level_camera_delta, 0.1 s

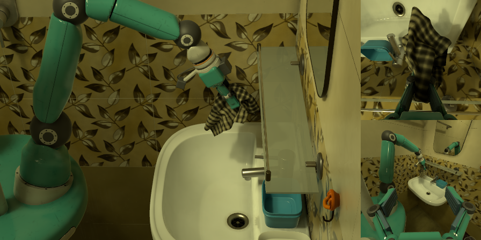R -451 742 857, 72 7 69, 69 -12 -71, 96. L 94 951 1294, 50 86 -7, 14 0 99, 3. Camera 2030, -3 61 79, 100 5 0

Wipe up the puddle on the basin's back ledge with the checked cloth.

R501500500 L531544498499502493502
